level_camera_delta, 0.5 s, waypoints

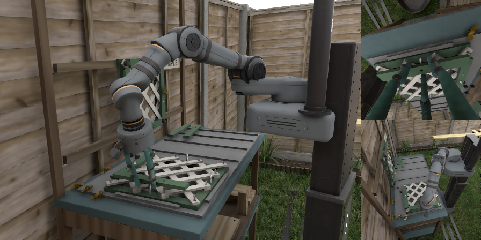R -109 394 897, 13 95 28, -98 15 -8, 51. Base. Camera 476, 0 22 98, 100 1 0

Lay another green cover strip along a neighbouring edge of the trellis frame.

R500520500500501499492 B500500500
